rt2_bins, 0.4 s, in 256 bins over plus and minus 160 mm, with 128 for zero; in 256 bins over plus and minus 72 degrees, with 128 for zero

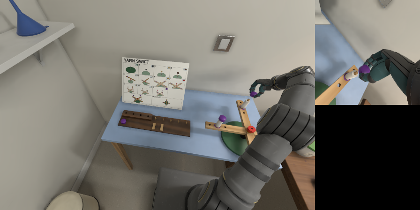R 573 -250 210, 1 1 -100, 99 15 1, 24, tips 13 20 104, 18 56 105, 4 57 105. Base. Camera 16 171 682, 64 11 -76, 17 -99 0

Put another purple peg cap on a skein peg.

0 129 129 106 129 127 128 225 128 128 128 128 128 128 128 128 128 128 128 128
